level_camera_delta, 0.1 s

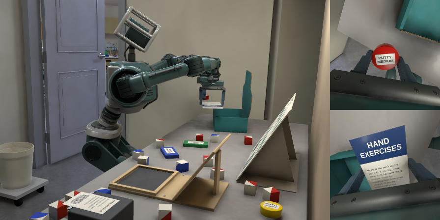R 257 309 1782, 0 100 0, -100 0 5, 104. L 242 311 2035, 0 100 0, -6 0 -100, 59. Base. Camera 1218, 1 19 98, 100 -3 0

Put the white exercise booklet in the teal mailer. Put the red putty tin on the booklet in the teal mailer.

R500499500500500500492 L500500500500500500494 B514530493
